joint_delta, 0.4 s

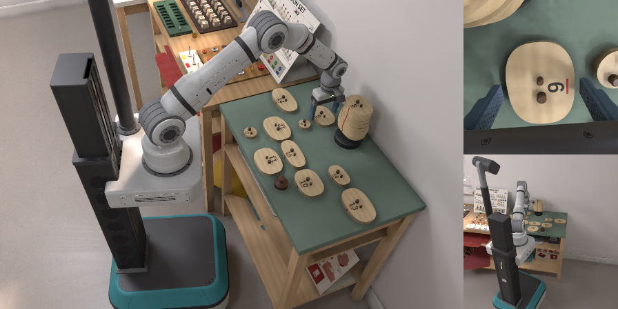R joints -24 55 78 0 47 96, 650 263 29, 0 0 -100, -95 -31 0, 90. Torso joints 486. Base. Camera 183 -897 1156, 6 65 -76, 100 -8 1

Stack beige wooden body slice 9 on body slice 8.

R500514499500486500500 B500500500
